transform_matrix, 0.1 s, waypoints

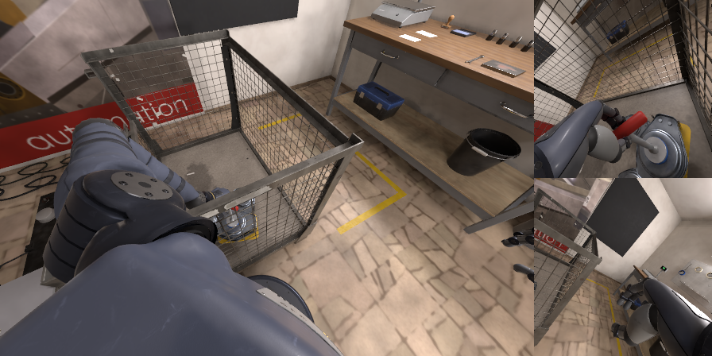R 459 -270 1005, 33 33 -88, 62 63 47, 30, tips 15 24 125, 24 69 125, 6 69 125, -10 40 66, -21 39 60. L 305 439 591, 0 0 -100, -100 -9 0, 9, tips 17 -39 122, 22 -64 125, 4 -62 125, -10 -43 56, -22 -42 51. Base. Head 38 54. Camera 110 49 1357, 46 36 -81, 62 -79 0
right matrix: -0.707 0.624 0.333 0.459 0.707 0.626 0.329 -0.270 -0.003 0.468 -0.884 1.005; gripper: 0.030; thumb: 0.015 0.024 0.125; index: 0.024 0.069 0.125; middle: 0.006 0.069 0.125; ring: -0.010 0.040 0.066; little: -0.021 0.039 0.060
left matrix: 0.091 -0.996 0.004 0.305 -0.996 -0.091 -0.004 0.439 0.004 -0.003 -1.000 0.591; gripper: 0.009; thumb: 0.017 -0.039 0.122; index: 0.022 -0.064 0.125; middle: 0.004 -0.062 0.125; ring: -0.010 -0.043 0.056; little: -0.022 -0.042 0.051
base: 0.000 0.000 0.000
head: 0.664 0.942

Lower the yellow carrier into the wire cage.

right matrix: -0.707 0.623 0.334 0.457 0.707 0.625 0.332 -0.273 -0.002 0.471 -0.882 1.005
left matrix: 0.098 -0.995 0.004 0.305 -0.995 -0.098 -0.001 0.438 0.002 -0.004 -1.000 0.601; gripper: 0.000; thumb: 0.020 -0.069 0.105; index: 0.021 -0.045 0.118; middle: 0.005 -0.046 0.116; little: -0.021 -0.041 0.052
head: 0.660 0.939
